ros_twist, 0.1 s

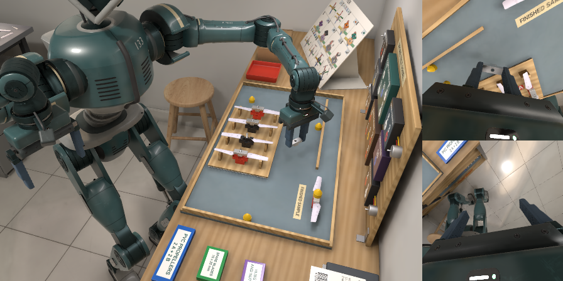R 281 -302 1059, 0 0 -100, 4 -100 0, 110. L 497 304 868, 1 0 -100, -28 -96 0, 41. Base. Camera 910 -468 1589, -54 54 -65, 73 69 -3

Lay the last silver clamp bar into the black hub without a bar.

right_twist: {linear: {x: 0.000, y: 0.000, z: 0.000}, angular: {x: 0.00, y: 0.00, z: 0.00}}
right_gripper: {position: 0.110}
left_twist: {linear: {x: -0.268, y: -0.093, z: 0.041}, angular: {x: 0.01, y: 0.00, z: -1.68}}
left_gripper: {position: 0.031}
cmd_vel: {linear: {x: 0.000, y: 0.000}, angular: {z: 0.00}}
